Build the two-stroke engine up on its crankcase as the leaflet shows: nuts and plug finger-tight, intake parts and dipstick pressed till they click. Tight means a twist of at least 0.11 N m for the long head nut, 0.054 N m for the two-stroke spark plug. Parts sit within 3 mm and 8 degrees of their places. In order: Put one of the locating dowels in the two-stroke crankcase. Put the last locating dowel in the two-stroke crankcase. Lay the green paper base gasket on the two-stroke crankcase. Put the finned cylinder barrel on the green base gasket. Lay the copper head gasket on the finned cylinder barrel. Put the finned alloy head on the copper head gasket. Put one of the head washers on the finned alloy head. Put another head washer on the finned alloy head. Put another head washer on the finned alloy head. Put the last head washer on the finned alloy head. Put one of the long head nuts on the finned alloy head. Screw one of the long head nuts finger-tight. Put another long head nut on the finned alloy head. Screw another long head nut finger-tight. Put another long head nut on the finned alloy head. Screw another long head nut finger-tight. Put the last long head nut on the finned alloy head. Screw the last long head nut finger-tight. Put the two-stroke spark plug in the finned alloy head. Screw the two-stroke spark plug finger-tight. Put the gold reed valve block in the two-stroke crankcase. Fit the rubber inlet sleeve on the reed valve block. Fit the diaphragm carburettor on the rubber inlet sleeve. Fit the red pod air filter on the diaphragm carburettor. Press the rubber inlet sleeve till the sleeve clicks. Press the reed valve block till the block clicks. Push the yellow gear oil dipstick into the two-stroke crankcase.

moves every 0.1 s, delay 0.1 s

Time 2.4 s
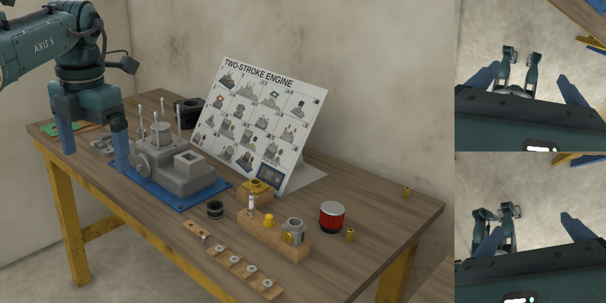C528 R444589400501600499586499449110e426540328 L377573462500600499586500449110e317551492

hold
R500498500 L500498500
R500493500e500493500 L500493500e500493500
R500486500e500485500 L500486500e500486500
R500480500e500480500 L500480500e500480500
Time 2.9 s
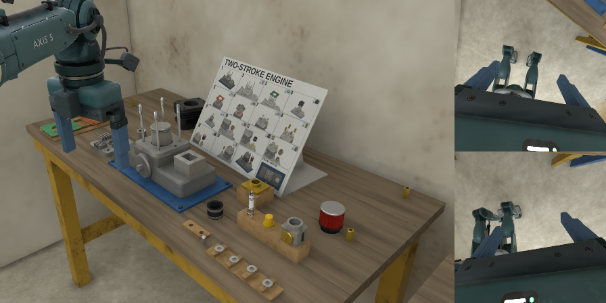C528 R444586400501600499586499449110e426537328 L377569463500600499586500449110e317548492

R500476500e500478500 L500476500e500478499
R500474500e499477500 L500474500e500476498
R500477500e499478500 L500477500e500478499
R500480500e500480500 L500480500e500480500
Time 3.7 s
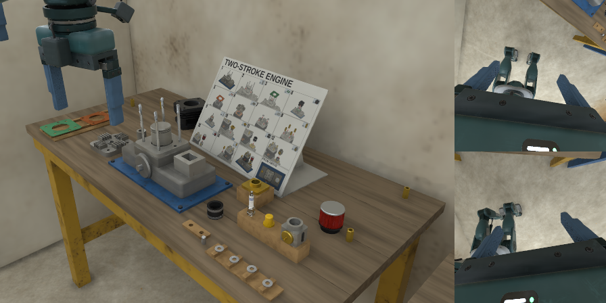C528 R443567400501600499586499449110e425518328 L377550463500600499586500449110e317529491

R500480500e500480500 L500480500e500480500
R500481500e500480500 L500481500e500480500
R500480500e500480500 L500480500e500480500
R500481500e501480500 L500481500e500480501
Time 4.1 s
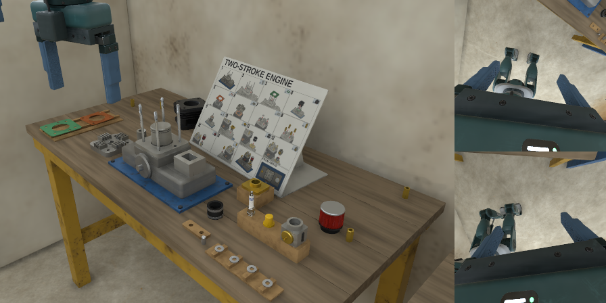C528 R443558400501600499586499449110e425510328 L377541463500600499586500449110e317520491

R500485500e501481499 L500485500e499482502
R500492500e501487499 L500492500e499489502
hold
hold
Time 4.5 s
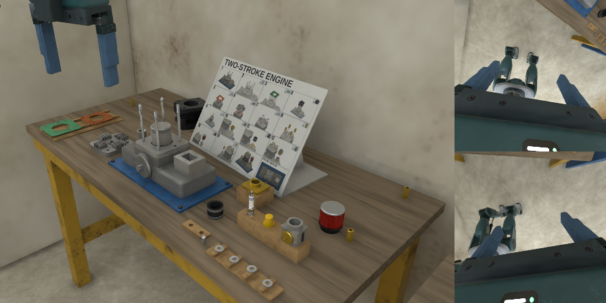C528 R443554400501600499586499449110e426504328 L377537462500600500586500449110e317515492

hold
hold
hold
R500500500
R502503499
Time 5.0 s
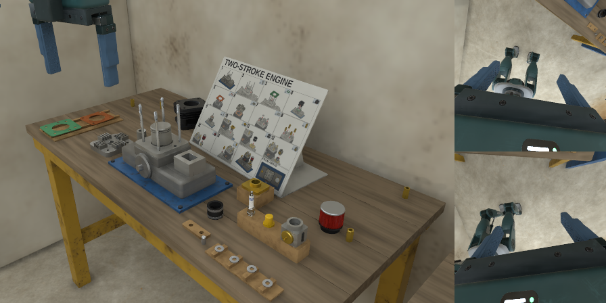C528 R443554400501600499586499449110e426504328 L377537462500600499586500449110e317515492

R504508497500500501500e507511497
R506514496501499502500e512520495
R507521497501498503500e515525495
R507527498501497503500e518531496
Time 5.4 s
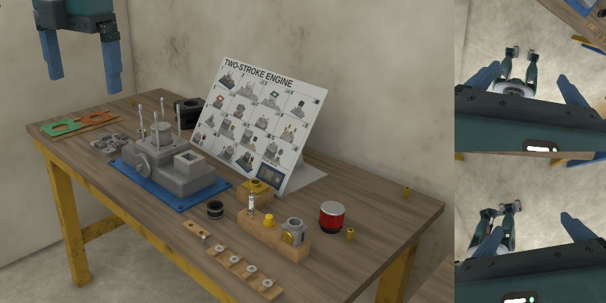C528 R445558399499600500586501450110e430512326 L377537462500600499586500449110e317515492

R505531500500496503500e521537498
R503535504500494503500e523542503
R500538510500492503500e525546509
R497539516500490503500e525547515
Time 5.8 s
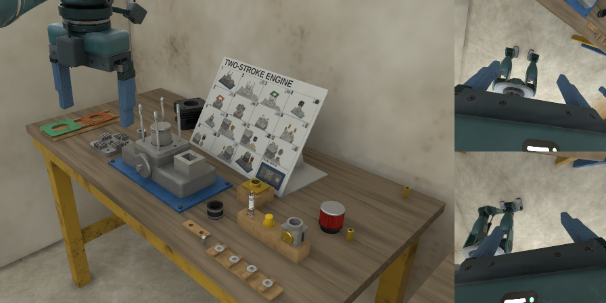C528 R447575401493600501590507458110e440529327 L377537462500600499586500449110e317515492

R493538522500488501500e524545521
R489535525500487500500e523542526
R486530528500487499500e519539530
R484525529501486497500e517534533
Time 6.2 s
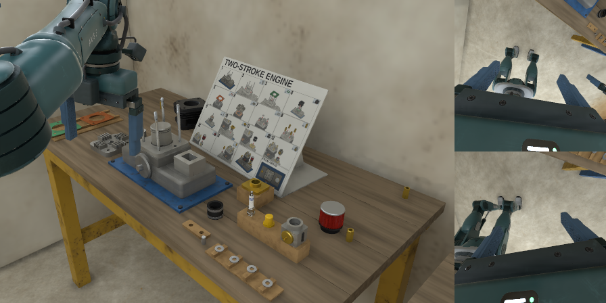C528 R444588410492600499596508473110e449548338 L377537462500600500586500449110e317515492

R484520528501487496500e513526532
R485515526501488496500
R486511522501489497500
R489508517501492497500
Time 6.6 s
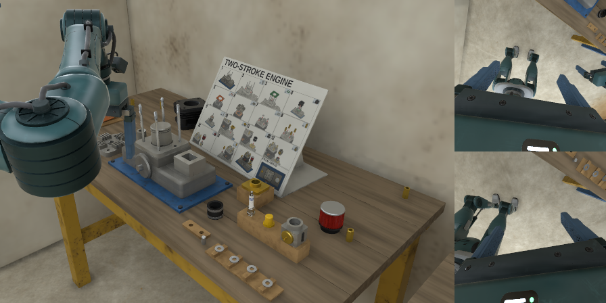C528 R437596421497600499600503492110e454558352 L377537463500600499586500449110e317516492

R492505512501495498500e503505514
R496502507501497499500
hold
hold
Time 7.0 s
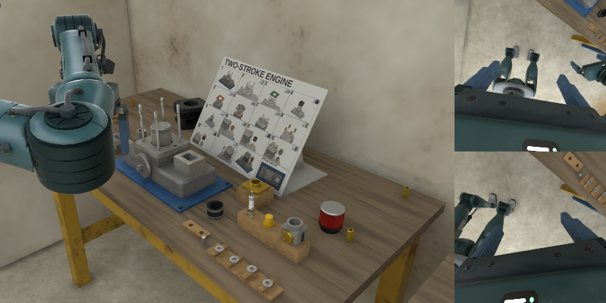C528 R435598426500600500600500499110e455560356 L377537462500600500586500449110e317515492

hold
B504499498
B512496494
B522492490
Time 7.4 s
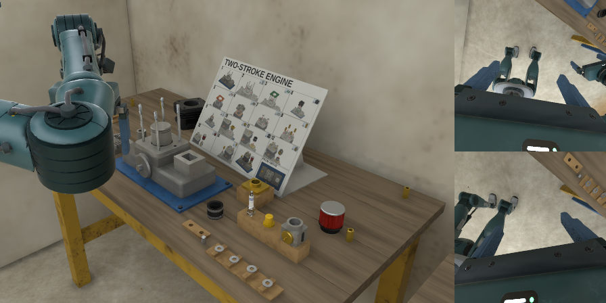C528 R436598426500600500600500498110e456560356 L378537463500600500586499449110e319516493

B532489485
B542486481
B549483477
B554481474
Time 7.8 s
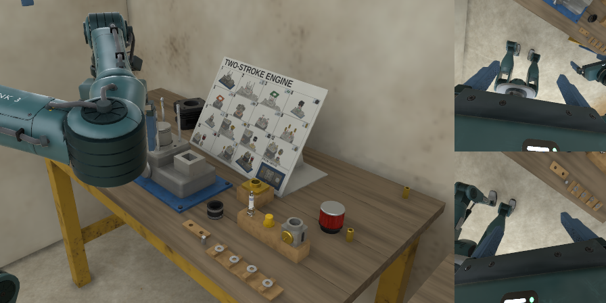C528 R452598432500600500600500493110e467560360 L396537472500600500583499444110e338515505

B559479472
B562478471
B564477470
B563477470
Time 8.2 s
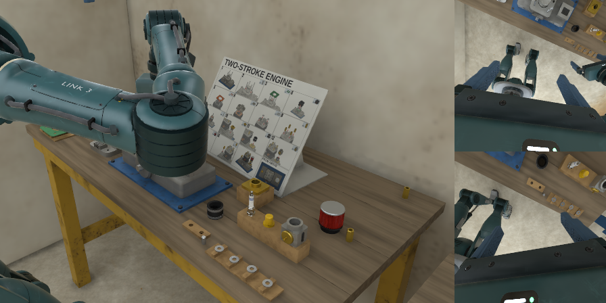C528 R477598438500600500599500484110e486560365 L425537483500600499578500437110e370515521

B562478470
B558479472
B553481475
B548483477
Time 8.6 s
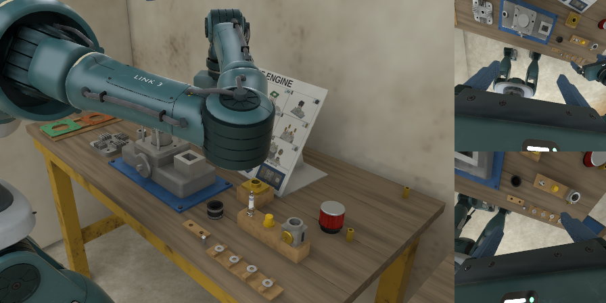C528 R502598442500600500597500476110e505560369 L454537491500600499572500431110e402516533

B540486481
B532489485
B523493489
B512496494
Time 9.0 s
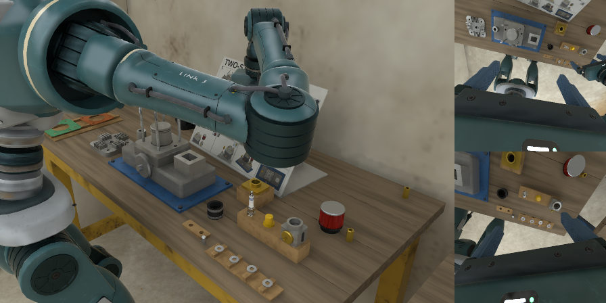C528 R516598443500600500596500471110e515560370 L470537495500600499569500427110e421516539

hold
R498499499
hold
hold
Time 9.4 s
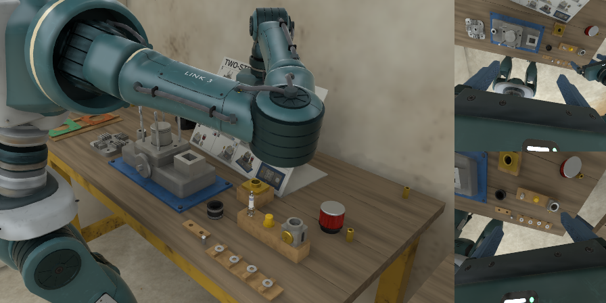C528 R516598443500600500596500471110e516560370 L471537494500600500568500427110e422515539

hold
hold
hold
L499497508499494501460e493494503
L498496519499487501460e484488508
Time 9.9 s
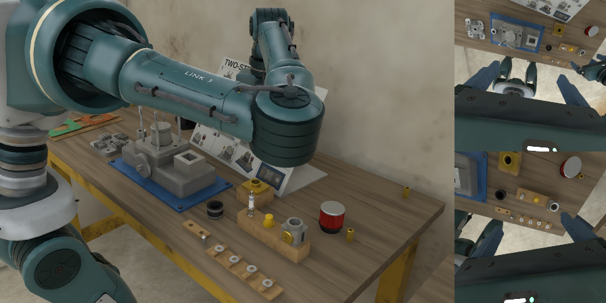C528 R516598443500600500596500471110e516560370 L471537495500600499569500428110e421515540

L497501533498478502460e473485515
L495509544496470502460e464485520
L495516552494464502460e459490522
L494520556494462502460e464501523
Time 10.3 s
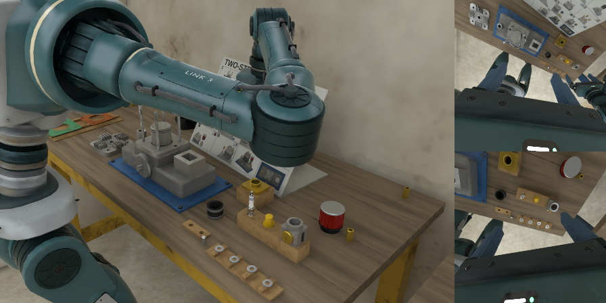C528 R516598443500600500596500471110e516560370 L469539510498600494590499457075e406509548

L494522557494461501460
L495524557494461500464
L495526557495461499500
L494527557495461499500
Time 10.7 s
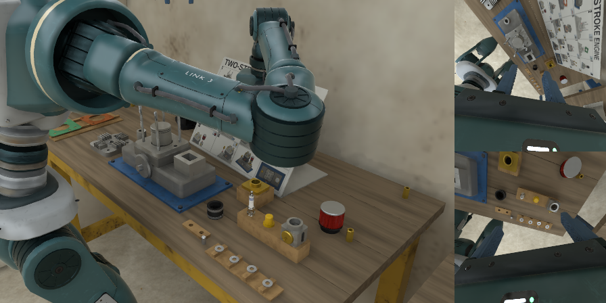C528 R516598443500600500596500471110e516560370 L467549534503599485599500514039e393516558

L494527556495461498500
L495527556495461497500
L495528557496462496500
L495529557496462495500
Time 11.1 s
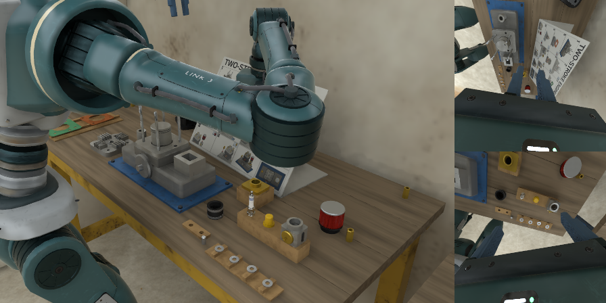C528 R516598443500600500596500471110e516560370 L464563562518597483569500572026e381524564

L495529556497462494500
L496529556498462494500
L496530556499462494500
L496530555499463494500
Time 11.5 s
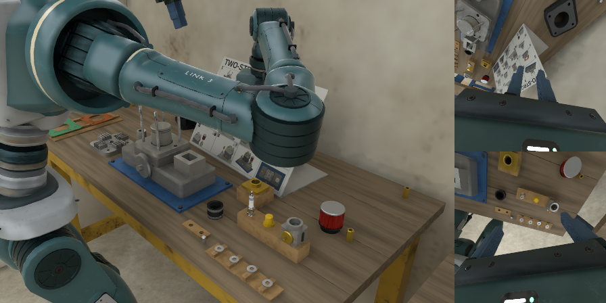C528 R516598443500600500596500471110e516560370 L462574583531595492526500597026e373532567

L496530555500463494500
L496530555501463494500
L497531555502464495500e505508501
L497533555502464495500
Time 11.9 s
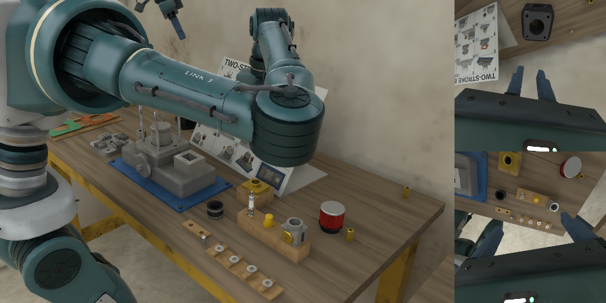C528 R516598443500600500596500471110e516560370 L459588607538592511470500596026e372537568

L499532553503465495500
L499534553504466495500
L501532548504470496500
L502529540504475498500
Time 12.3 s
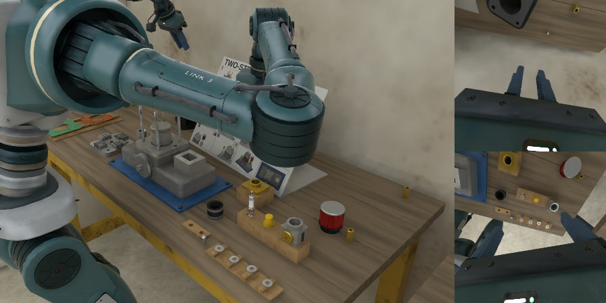C528 R516598443500600500596500471110e516560370 L458602630533588533428501569026e382543568

L503521527503484499500
L503515516502492499500
L503507507
hold
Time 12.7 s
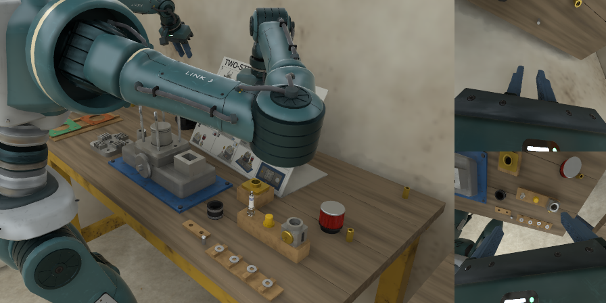C528 R516598443500600500596500471110e516560370 L458611640526587542415500552026e391549566

hold
hold
hold
hold
L500501500
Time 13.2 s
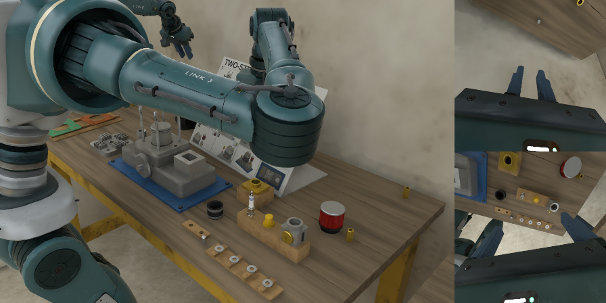C528 R516598443500600500596500471110e516560370 L459611641526587542415500553026e391549566

R500499500e501503501 L500503500e501502500
Re501506501 L500506500e501505500
Re501508502 L501509500e500509500
Re502509503 L500511500500499500500e500511500
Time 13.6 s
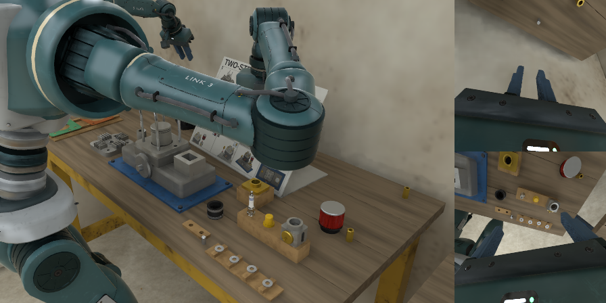C528 R516598443500600500596500471110e516562370 L459613641526587542415500553026e392551566

Re502512503 L500514500e500514500
Re502514504 L501515500e500515500
R500499500e503513505 L500517500e500516500
Re504516506 L500518500e499519500
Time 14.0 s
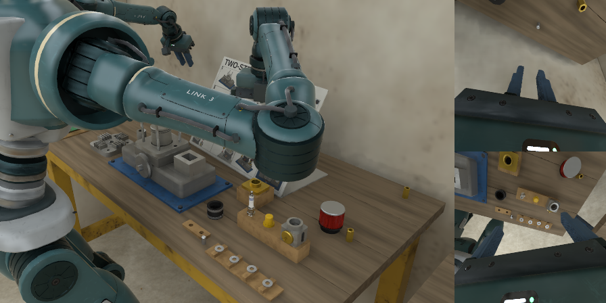C528 R516598443500600500596500471110e517567372 L459620640526587543415500552026e392557566

Re504518507 L500519500e499520500
Re504517508 L500520500e500520500
Re504517508 L500522500e500521500
Re504511506 L500522500e500521500
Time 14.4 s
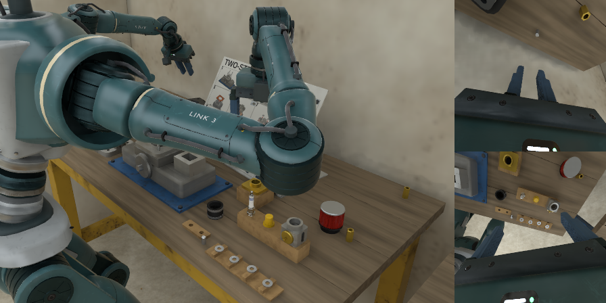C528 R516598443500600500596500471110e519574375 L459629640526587542415500552026e392566566

Re503505503 L500522500e500522500
Re502502501 L500522500e500522500
Re501500501 L500521500e500520500
Re500498500 L500520500e500518500
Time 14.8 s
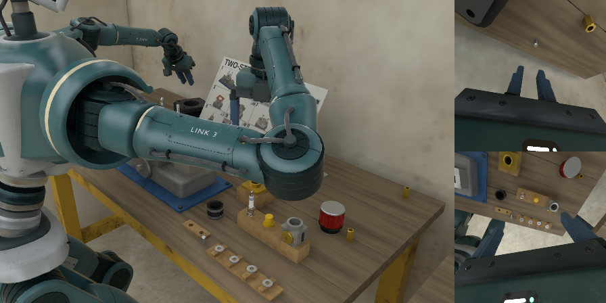C528 R516598443500600500596500471110e520576376 L459639641526587543415500552026e392576566

Re499498499 L500518500e500517500
Re500501501 L500517500e499518501
Re499502501 L500515500e499516501
Re500504503 L500515500e499517501
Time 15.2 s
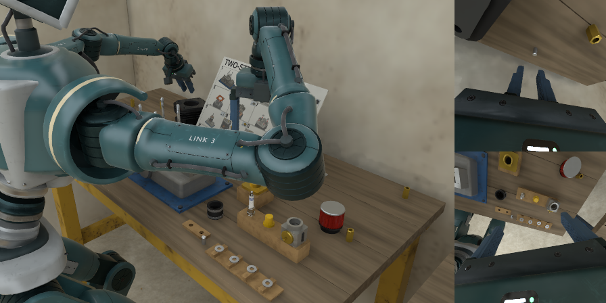C528 R516598443500600500596501471110e519576376 L459646640526587543415500552026e392583566

Re500504503 L500512500e499515501
Re499501501 L500510500e500510500
Re499500500 L500507500e500506500
R501501500e499500500 L500505500e500505500
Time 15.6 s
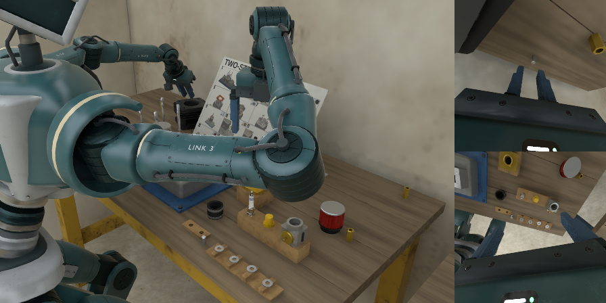C528 R516598443500600501596501471110e519577376 L459650640526587543415500552026e392588566

hold
L500501500
hold
hold
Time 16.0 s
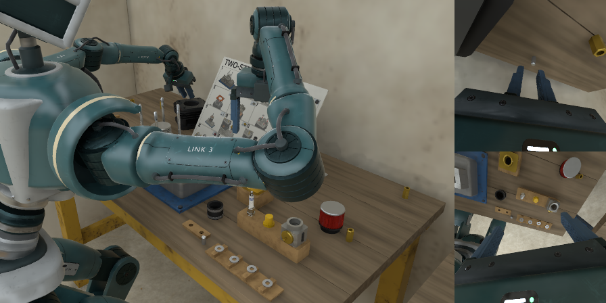C528 R516598443499600501596501471110e519577376 L459651641526587543415500552026e392588566

hold
L499507502
L499513504500501500500
L500516505
L501515506
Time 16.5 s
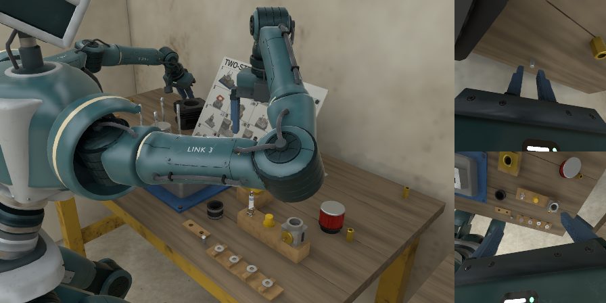C528 R516598443500600501596501471110e519577376 L458654642526587542415500553026e394592565

L501510504
L501504502
hold
hold
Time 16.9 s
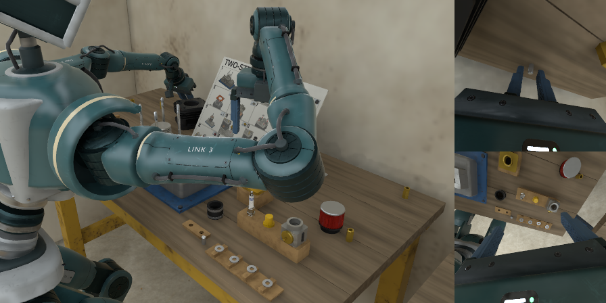C528 R516598443500600501596501471110e519577376 L459658643526587542415500553026e397594564

L500500500500500499474
hold
hold
hold
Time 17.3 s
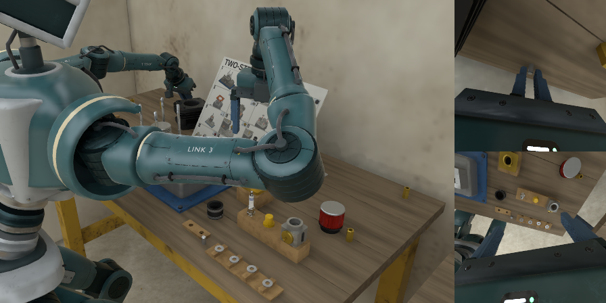C528 R516598443500600501596501471110e519577376 L459658643527587542415501553009e396594564

hold
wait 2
L500498500
Re500497499 L500495500e501494500
R500501500 L500492500e501491500
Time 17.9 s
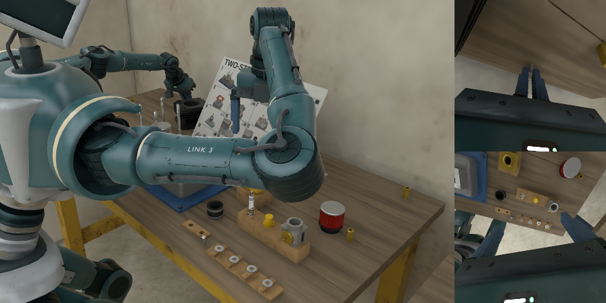C528 R517598443500600501596501471110e519577376 L459657643527587542415501553008e396593564

Re499493496 L500490500e501490500
Re498491496 L500489500e500488500
Re498489496 L500486500e500485500
Re499490496 L500484500e500484500
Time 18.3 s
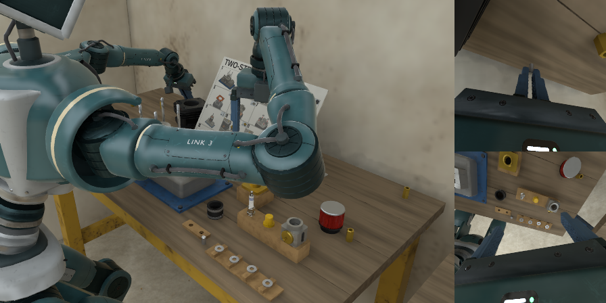C528 R516598443500600500596501471110e518573374 L459652643527587542415501553008e396588564

Re499487495 L500482500e500482500
Re498486494 L500481500e500481500
Re498487495 L500480500e499481500
Re498487496 L500479500e499480500
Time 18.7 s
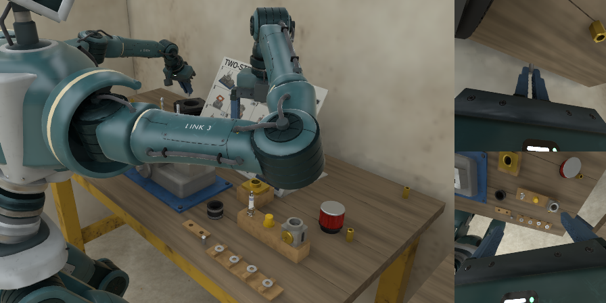C528 R516599443499600500596501471110e517567372 L459644643527587542415501553008e396580564

Re498486496 L500478500e499479500
Re498486496 L500478500e499479500
Re498486496 L500479500e499480500
Re498486497 L500481500e500481500
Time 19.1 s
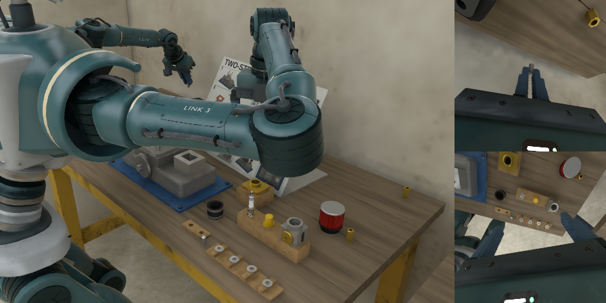C528 R516598443499600500596501471110e517561371 L459635643527587542415501553008e396571565

Re499487497 L500482500e500482500
Re499486497 L500482500e500482500
Re499484497 L500482500e500481500
Re499486498 L499483500e500483500
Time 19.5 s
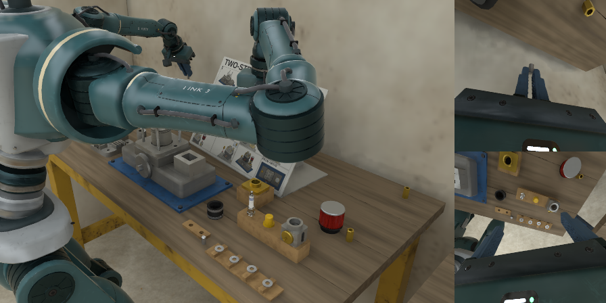C528 R517598443499600500596501471110e516555369 L459627643527587542415501553008e396563565

Re499485498 L500484500e501483499
Re499484498 L500486500e502484499
L500489500e501486499
L500492500
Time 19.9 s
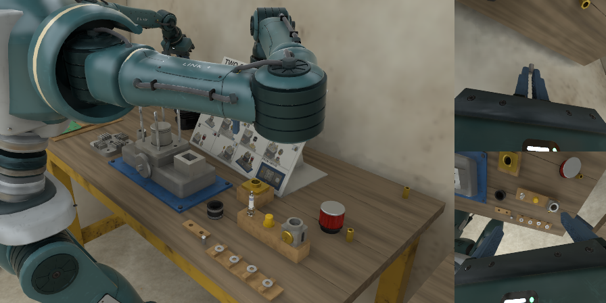C528 R516598443499600500596501471110e516549369 L459620643527587542415501553008e396556564

Re500495500 L501493500e500494500
R500498500 L500495500
hold
hold
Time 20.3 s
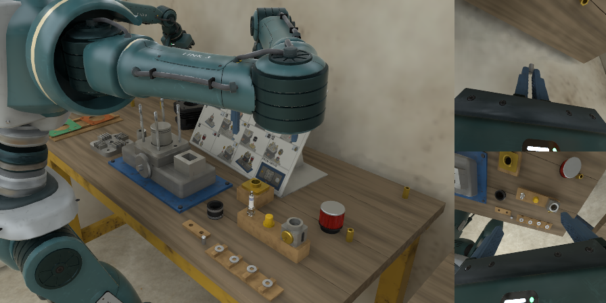C528 R516598443499600501596501471110e516548368 L459618643527587542415501553008e396554564

R500500500
hold
hold
L499493494500502500500
L498488485500505500500
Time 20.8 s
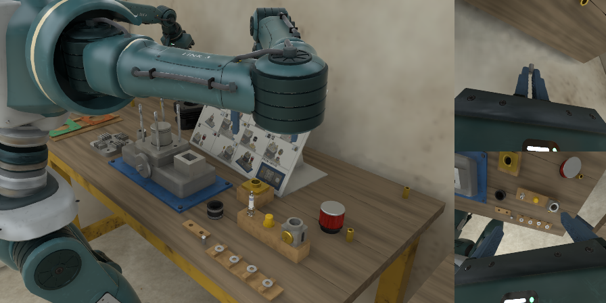C528 R517598443499600501596501471110e516548368 L459617642527587542416501554008e394553565

L495487473500510500500
L494490462500515500500
L493493452500519500500
L493496444499521500500
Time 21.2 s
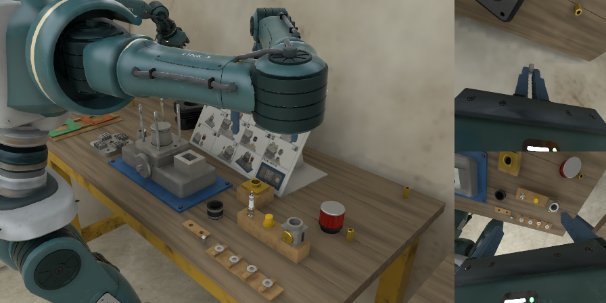C528 R516598443499600501596501471110e516548368 L457612627535586537428500570008e376545569

L492499438499523501500
L492501437499524501500
L492503437499525500500
L492504438499524500500e472498496
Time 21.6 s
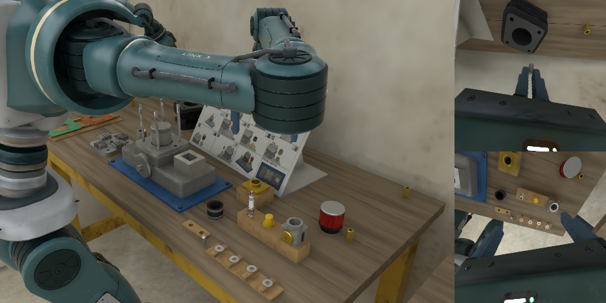C528 R516598443499600501596501471110e516548368 L454612601545586523456500590008e360544568

L492505437499524500500
L492506438499524500500
L492508438500525500500
L493509439500524500500
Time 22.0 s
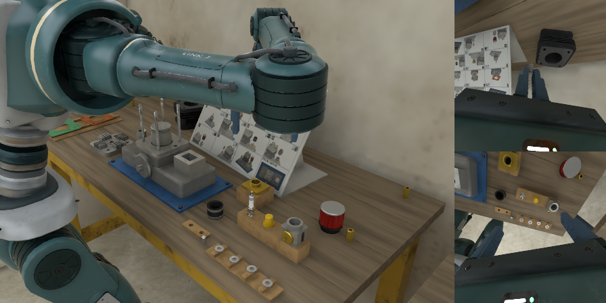C528 R516598443499600501596501471110e516548368 L450615571551586503494500600008e351545566

L493510440499523500500
L492511440499524500500e499501500
L492512440499524500500
L492514440500523500500
